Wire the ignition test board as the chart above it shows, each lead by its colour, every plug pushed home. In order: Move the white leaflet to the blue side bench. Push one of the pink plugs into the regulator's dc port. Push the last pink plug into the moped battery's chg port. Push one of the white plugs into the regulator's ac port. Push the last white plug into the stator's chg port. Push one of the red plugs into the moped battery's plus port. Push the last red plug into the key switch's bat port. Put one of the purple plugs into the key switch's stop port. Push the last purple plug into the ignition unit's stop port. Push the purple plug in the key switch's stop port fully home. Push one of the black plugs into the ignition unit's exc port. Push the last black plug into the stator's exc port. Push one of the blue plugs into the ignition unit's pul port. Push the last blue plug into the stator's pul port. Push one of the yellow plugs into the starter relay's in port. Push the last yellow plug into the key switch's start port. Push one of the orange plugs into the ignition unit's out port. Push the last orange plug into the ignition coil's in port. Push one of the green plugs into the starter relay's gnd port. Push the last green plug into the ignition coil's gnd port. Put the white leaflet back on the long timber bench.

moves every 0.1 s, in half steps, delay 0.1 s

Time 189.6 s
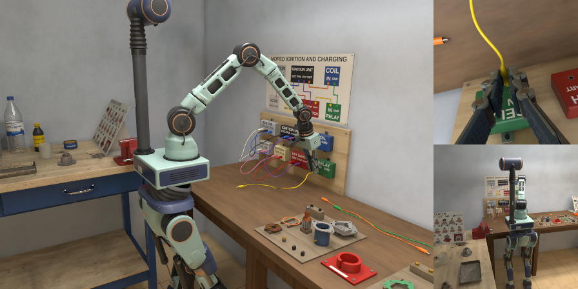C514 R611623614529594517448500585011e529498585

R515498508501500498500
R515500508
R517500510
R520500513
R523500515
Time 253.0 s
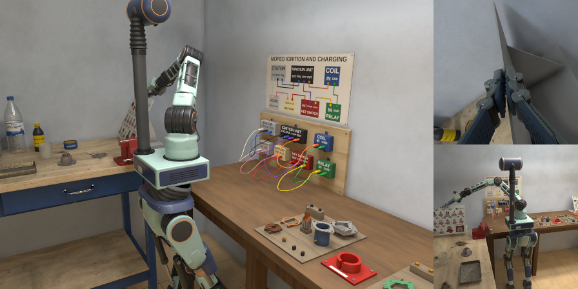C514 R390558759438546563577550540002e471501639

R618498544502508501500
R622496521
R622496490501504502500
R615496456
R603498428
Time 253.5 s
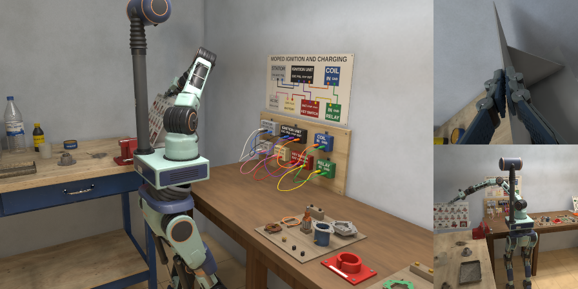C514 R425557765441545567579550536002e486503638

R590498411e579468425
R584498405498498501500e571470418
R581498401e562472415
R579498402498496501500e553476413
R581500403
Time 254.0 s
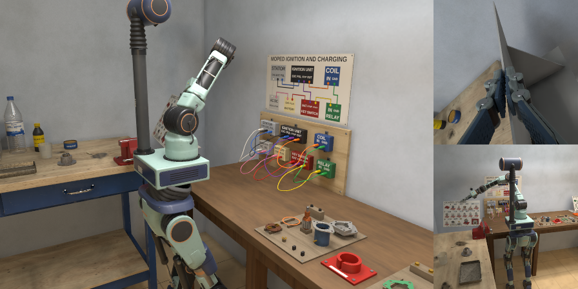C514 R450557741441546567579550536002e506494616

R583500403
R581500403
R581500401499496502500
R579500404e513486418
R581502403e509488419
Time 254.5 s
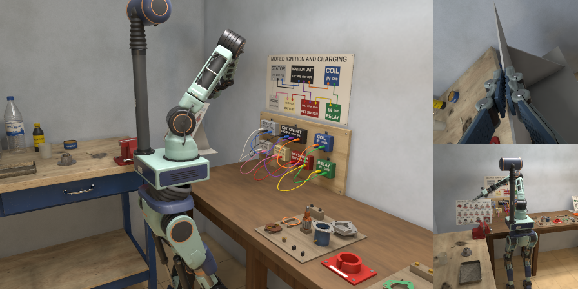C514 R472557714440546566579550537002e514488591

R578506400501496502500e504492424
R576512398e501494429
R573518397499496502500e500498434
R571522396499496502500e502504439
R567528397499496502500e503508443
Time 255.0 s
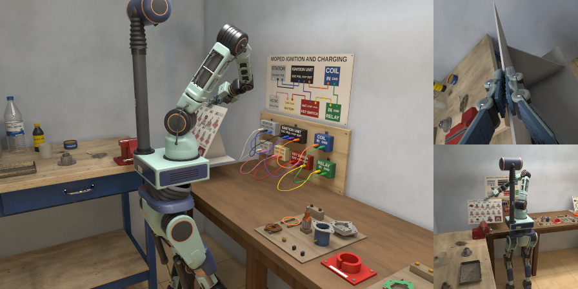C514 R492560690439546565578550538002e514485570

R566532393499494502500e508512446
R564534393e511514449
R564534393501496502500e512516451
R564534393501494502500e514520453
R564536393e517526456
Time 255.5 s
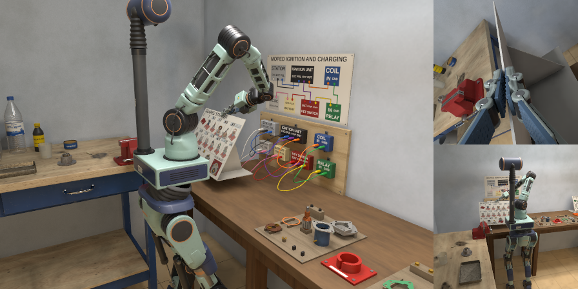C514 R510568662437546563577550541002e515487555

R567538397499496502500e521530457
R570540398499496502500e528536457
R579544408e538544463
R587548424e546554473
R592540465e556558493
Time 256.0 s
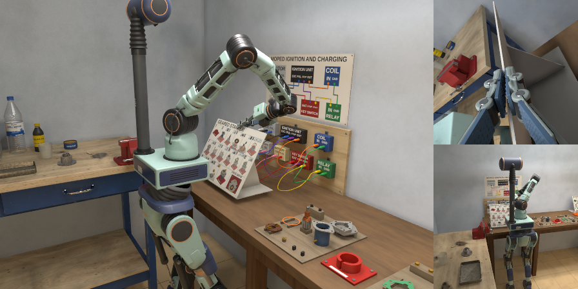C514 R531579633435545560575550544002e521496543

R588526503e558556513
R561512519e543538521
R536506517498500501500e525522516
R528502517e519518516
R533502522e521520517
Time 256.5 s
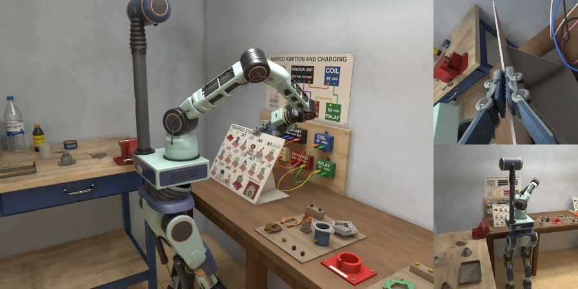C514 R548584633434545560574550544003e533507545

R535502523
R531504523
R525506516
R520508513
R513510509
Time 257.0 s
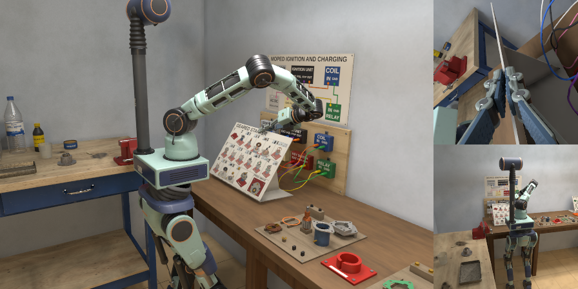C514 R555583637432545559573553544003e538513550

hold
hold
R503510503
R503510503
hold
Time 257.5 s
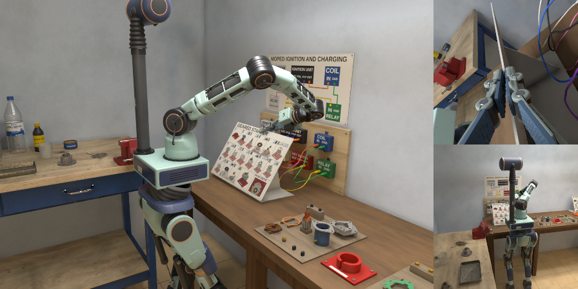C514 R556583638433544559573552544003e539513550

hold
hold
hold
R502510501499500496524
hold
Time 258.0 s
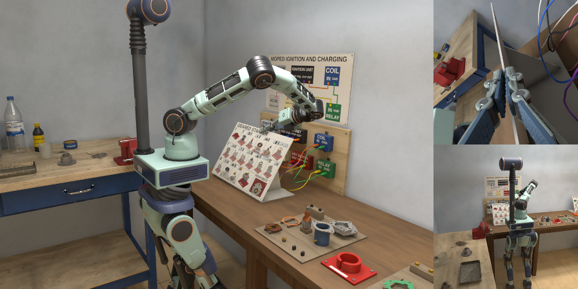C514 R556583638433544560574551544003e539513550

hold
hold
hold
hold
R502498501500500500505
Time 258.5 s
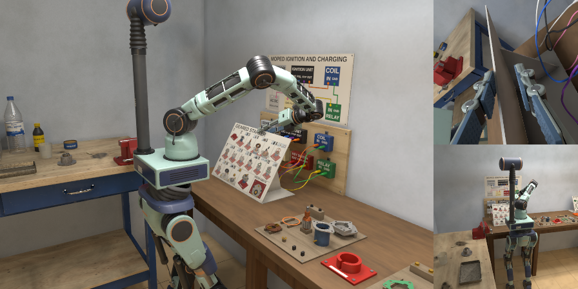C514 R556584638434546559574551544030e539513550

R508484506
R515466508499500498511
R518444503497498497500
R514428492495496497517
R496432472490494494500e471462502
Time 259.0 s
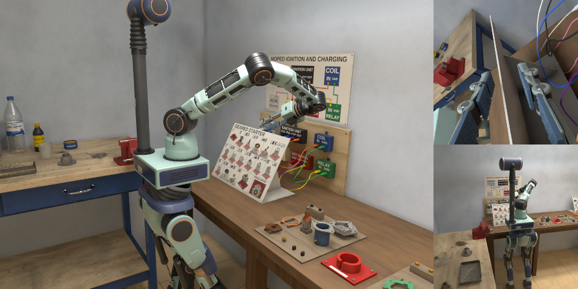C514 R559577639434547559575550544039e538511552

R480440456488492493506
R471446446486490494500
R472452450488490493507
R479462460490492494500
R484474471493494496500
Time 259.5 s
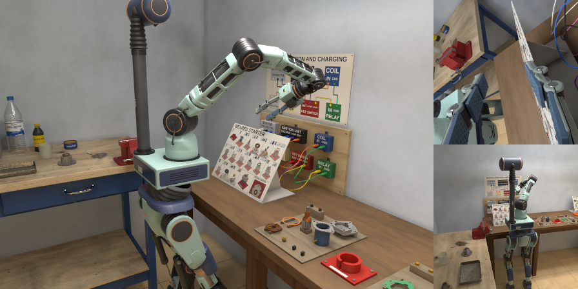C514 R554560627434558548575549544060e527498552

R492488486496496499500
hold
R500500500
hold
hold
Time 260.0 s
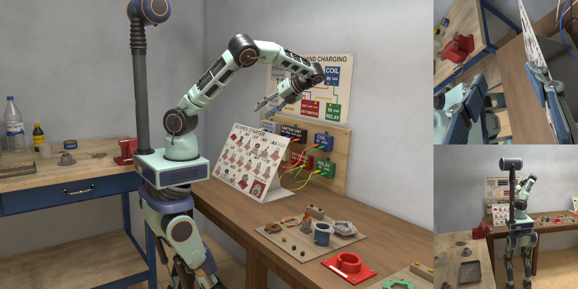C514 R552558624434560545575550544060e523495553

hold
hold
hold
hold
hold
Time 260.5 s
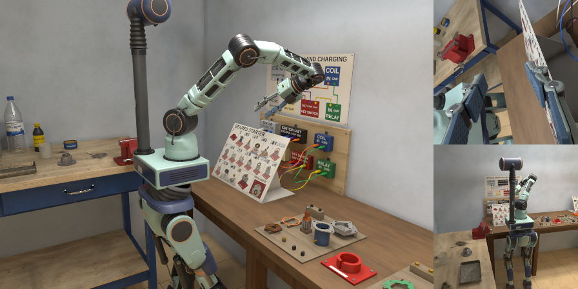C514 R552558624434560544575550544060e524495553

hold
hold
hold
hold
hold
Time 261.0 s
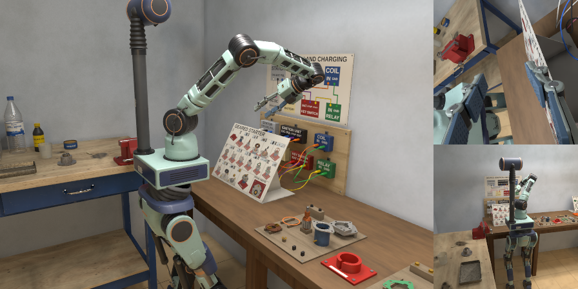C514 R552558624434560544575550544060e524495553

done
